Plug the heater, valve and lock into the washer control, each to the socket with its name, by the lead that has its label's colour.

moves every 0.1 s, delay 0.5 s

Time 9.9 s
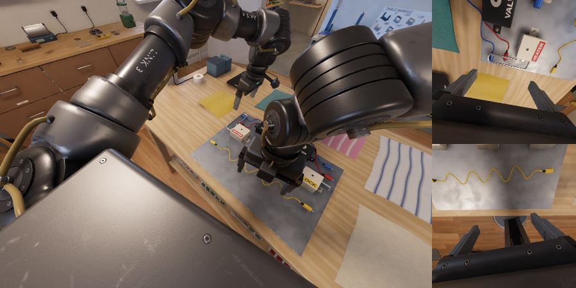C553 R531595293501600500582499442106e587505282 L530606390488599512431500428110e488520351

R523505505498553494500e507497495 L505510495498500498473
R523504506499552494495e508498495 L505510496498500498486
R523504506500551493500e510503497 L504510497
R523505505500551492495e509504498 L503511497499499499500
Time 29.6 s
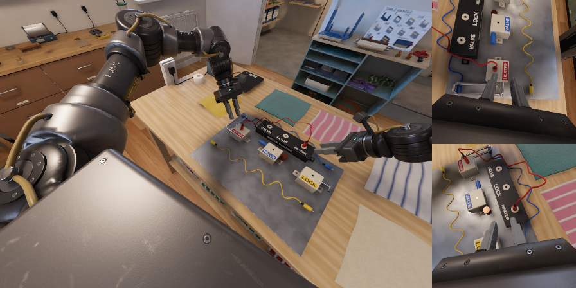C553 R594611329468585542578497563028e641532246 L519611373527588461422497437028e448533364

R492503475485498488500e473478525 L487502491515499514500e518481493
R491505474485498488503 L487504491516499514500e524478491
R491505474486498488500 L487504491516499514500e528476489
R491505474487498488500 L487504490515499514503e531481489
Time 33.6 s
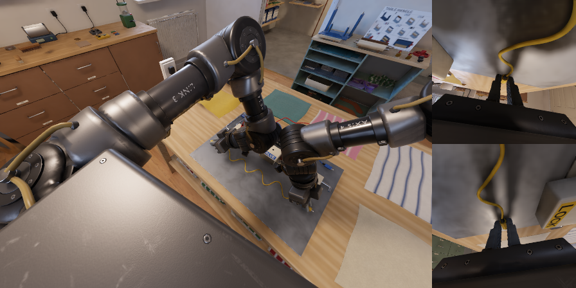C553 R579637287539586466565500576012e588531292 L495636357445570545436499423012e510534340

R501469506512501513500 L519451498487500486500e455440509
R502472507513500514500 L522457499487501485500
R502476509512500514500 L527467501487501485500
R503481510512500514500 L532478502487501486500e464487514
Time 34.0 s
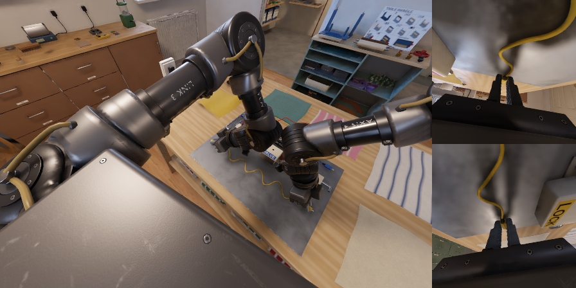C553 R579634287536588469565500576012e592528289 L497632357448574543436499423012e506528341

R504485512512501514500 L537485502487500486500e471500515
R505488512513501513500e537495464 L539489503487500486500e477504514
R505490512513501513500e536500464 L540491502487500485500e483504510
R505490511513500514500e535504463 L539490502487501485500e486504508
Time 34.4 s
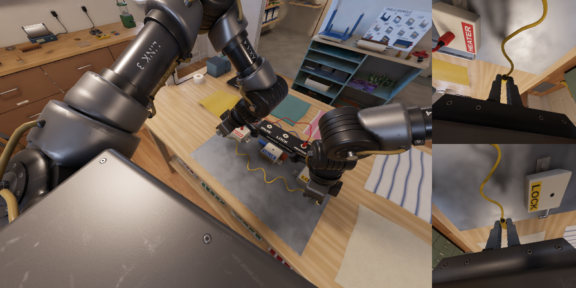C553 R580623290519597485566499575012e608516278 L505615358465589529435499424012e489508345

R505491511512500514500 L539491502487501485500
R505491512512500514500 L539491502487501485500
R505491513512501514500 L540491502487501485500
R505492513512501513500 L541492502487500485500
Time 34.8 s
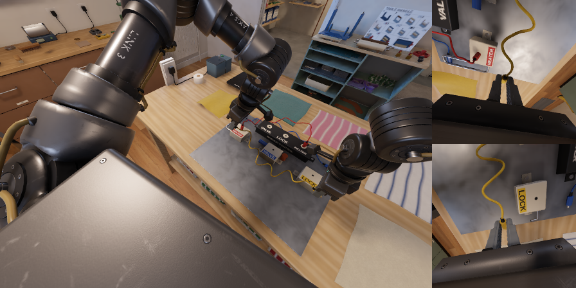C553 R582617295498600504567499574012e623514264 L522610359485598510435498424012e480509350

R506492512513501513500 L542494502487500485500
R506495512513500514500 L542497502487500485500
R506497512513500514500 L542499503487501485500
R506499513513500514500 L544501503487501485500
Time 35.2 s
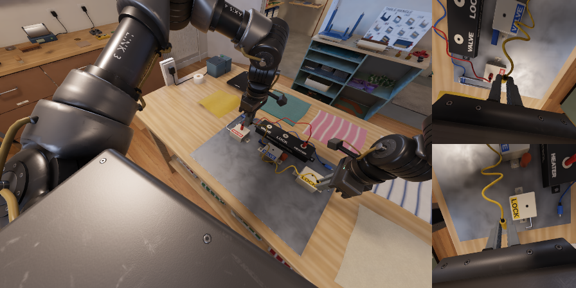C553 R584614300480596519567500574012e636519249 L537606360505600493433498426012e476512353

R506501513513501513500 L544503503487501486500
R506503513513501514500 L544505503487500486500
R507504512512501514500e509529477 L545505503487500485500
R508506512512500513500 L540508503488500486500
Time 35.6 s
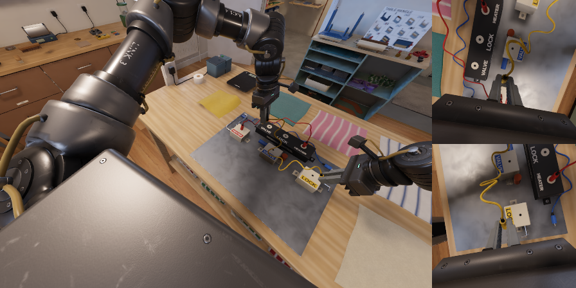C553 R586612304465588533568499574012e645528236 L552605361522595478433499426012e478520356

R507508511512500512500 L531513502490500488500
R505510509511500511500 L520521501493500491500
R503512506509501509500 L510528500495500494500
R502514504507501507500 L503529500497500496500
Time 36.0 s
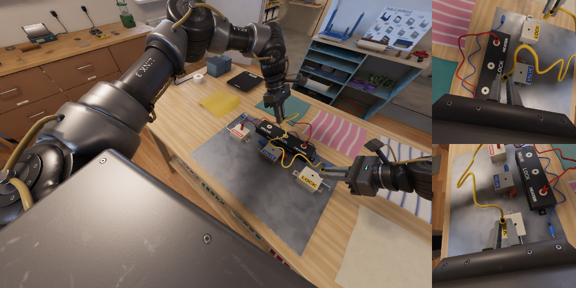C553 R588613309450573547568500573012e650540225 L569606362539584462431499427012e485533356

R501514502504500505500 L500525500498500498500
R500511501502500503500 L499517500499500499500
R499506500 L499510499499500499500
R498503499501500501500 L500505499
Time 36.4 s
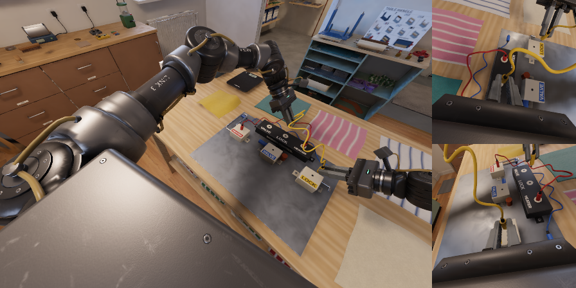C553 R590617313441557556569500573012e652551219 L578614363549573453431500428012e491545355

R499501500
hold
hold
hold
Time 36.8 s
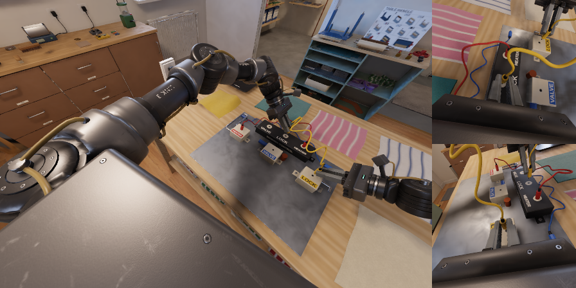C553 R591621314438552559569500573012e652556219 L578621363551571451431500428012e491552355

hold
R500504500 L499504500
R500508500 L499508500
R500510500 L500511500
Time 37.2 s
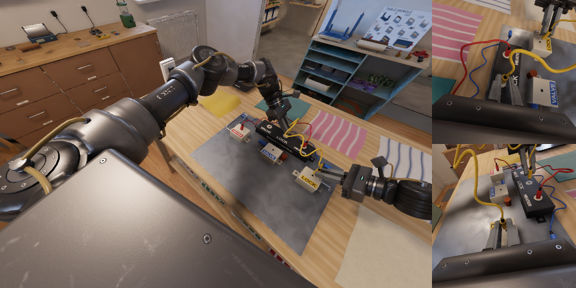C553 R591622314438551559569500573012e652557219 L579622363551571451431500428012e491552355

R500510500 L500511500
R500510500 L500510500
R500512500 L500512500
R500514500 L500515500
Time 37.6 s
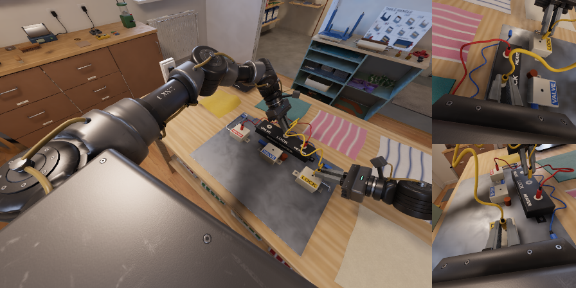C553 R591623314438551559569500573012e652557219 L578623363551571451431500428012e492553355

R500516500e499503505 L500517500
R500514500
R500512500
R500507501 L500507500
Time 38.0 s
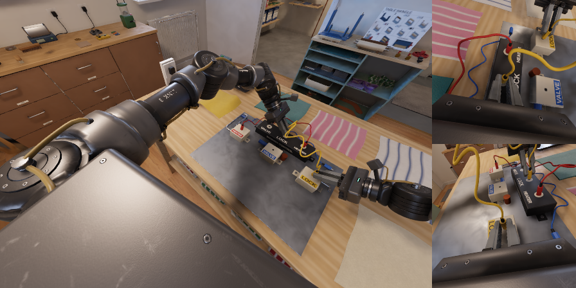C553 R591626315438550560569499573012e652560220 L579627363552570451431501428012e493556355

R500502501 L500502500
R500501500 L500501500
R500500500 L500501500500500501500
hold
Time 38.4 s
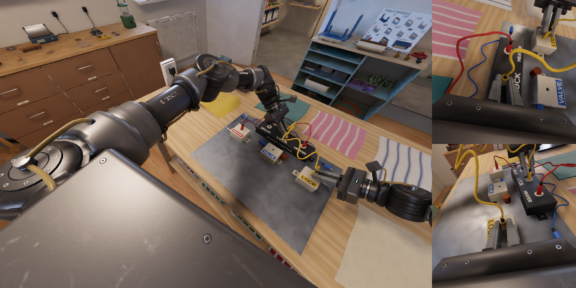C553 R591626315437549560569499573012e652560221 L579627364552570451431501428012e494557355

hold
hold
R500500500500500500516 L500501500500500500516
hold
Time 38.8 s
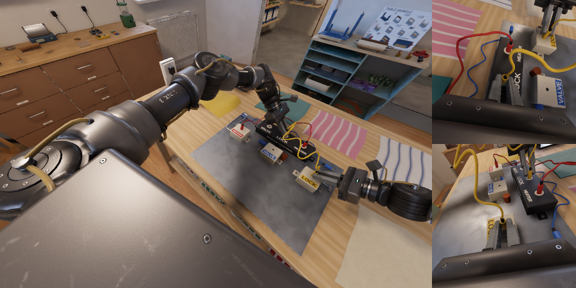C553 R591626314437551559569500573012e652559220 L579627363551570451431500428012e492556354

hold
hold
hold
R500500500
R504494496 L497494503
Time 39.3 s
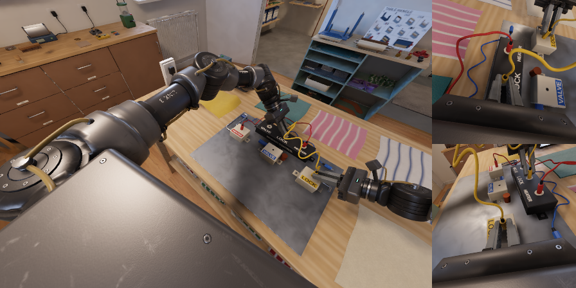C553 R591626314438551559569500573023e652559220 L579627363551570451431500428012e492556354

R513483489499500499500 L492486507
R517476486497500496500 L488479511501500501500
R515476490494499493500 L486477511502500503500
R510480498490499489500 L486477512504500504500
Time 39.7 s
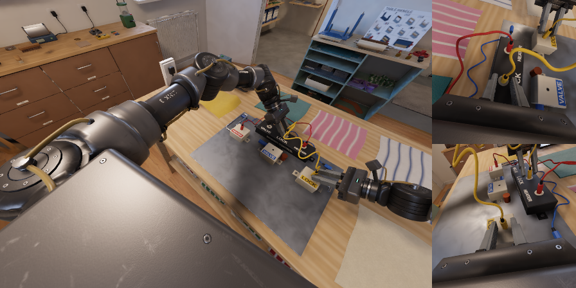C553 R591626314438551559569500573028e652559220 L579627363551570451431500428028e492556354

R508483504488499486500 L486480514506500506500
R508484507486499484500e493460529 L486481514507500507500
R508485507486499484500e489459534 L485482514508500509500
R508486507486499484500e486460536 L484484513509500509500e502470494
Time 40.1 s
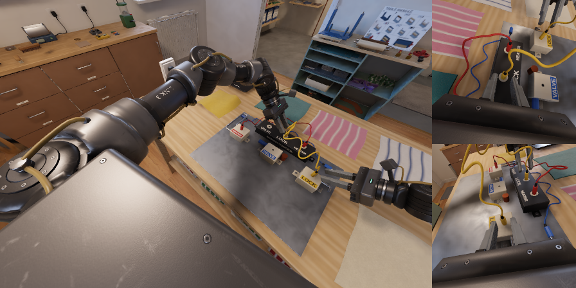C553 R597618310441558556568499573028e653552215 L574619367550573452431499427028e489551356

R508489507486499484500e483463538 L484487513510500510500
R508492507486499484500e480467540 L483491515510500510500
R508495508486499484500e477468540 L483495516509500510500
R508498507486499485500e474472541 L482500516509500510500
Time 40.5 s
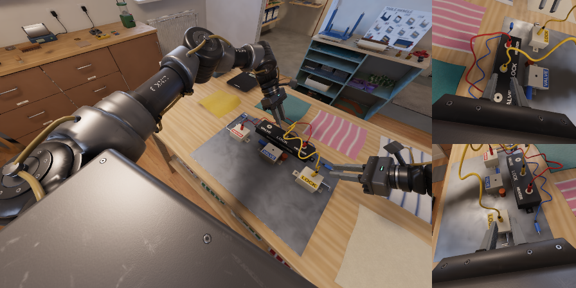C553 R599612312452576545567499574028e650538223 L569613371543580459431500427028e488541356

R509500508487499485500 L482502516509500510500
R509502508487499484500 L481504517510500510503
R510505508486499484500 L481506517510500510500e511498493
R509506508486499484503 L481508517510500510500e512504494
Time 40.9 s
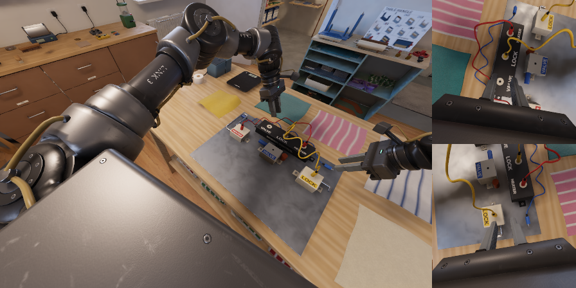C553 R603609315472592527566498575028e643524238 L562609378531591471431500427028e490531353

R510506508486499484500 L481510517509500510500e511506495
R510506508487499484500 L482512516509500510500e511508495
R510505508487499484500 L482515515509500509500e511513496
R510507508486499484500 L484519514508500508500
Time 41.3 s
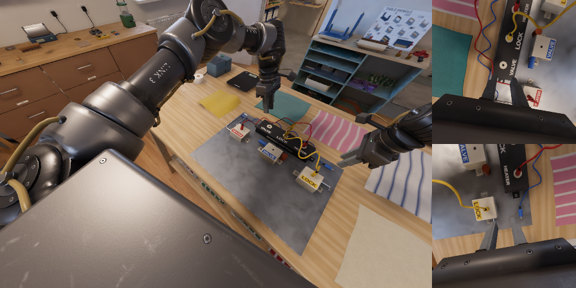C553 R606609318490599512565498576028e631516255 L555610383520596481431500427028e493528351

R510510508486499484500 L485524513507501508500
R509517508486499484500 L487526512507500507500e509521497
R509526508487499484500 L491523508505500506500e509521498
R508529507488499486500 L494517505504500504500e507519497
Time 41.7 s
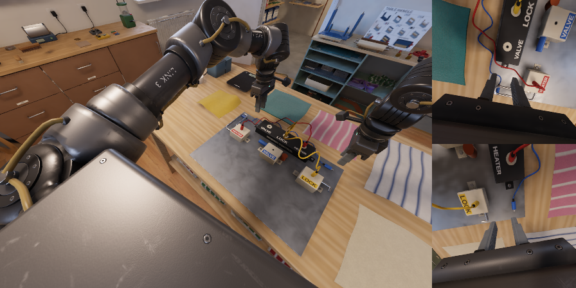C553 R610612321511599494563498577031e615515271 L548614390507600493432500427031e498531349

R507526506490499489500 L496512504
R504519504494499492500 L497508502502500502500
R502512501496499495500 L498505501
R501506500498499497500 L499503500
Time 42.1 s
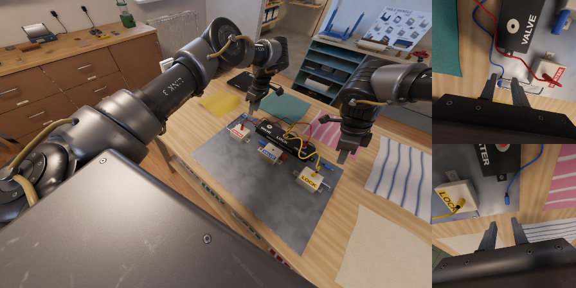C553 R614618324531592476562500578031e596524287 L543624394498600502431500427031e501539348

hold
R501501500500500499500
hold
hold
